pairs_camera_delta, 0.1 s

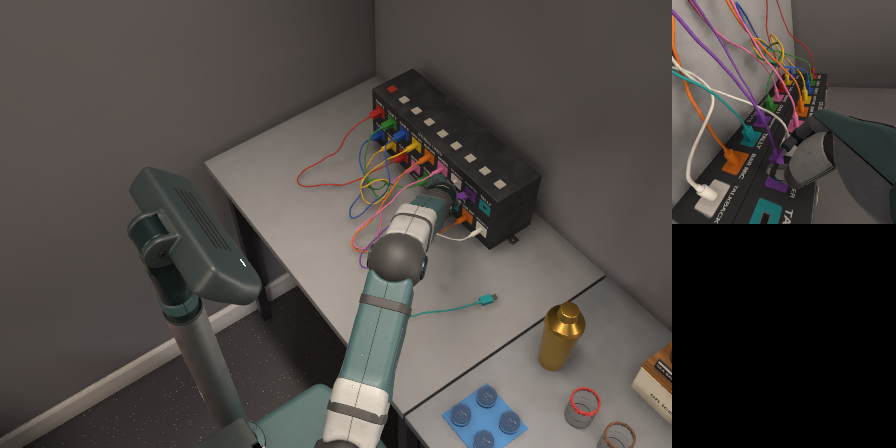R 297 -67 1765, 68 19 70, -41 -69 59, 6, tips 17 31 124, 17 60 126, 7 44 63. Base. Camera 1497, -6 -62 -78

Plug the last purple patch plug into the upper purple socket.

position x=+3 y=+0 z=+0 rotation rx=+1.6 ry=+1.6 rz=-3.7 grip=-6 thumb thumb_x=+1 thumb_y=+18 thumb_z=-6 index index_x=+2 index_y=-16 index_z=-6 middle middle_x=+0 middle_y=+0 middle_z=+0
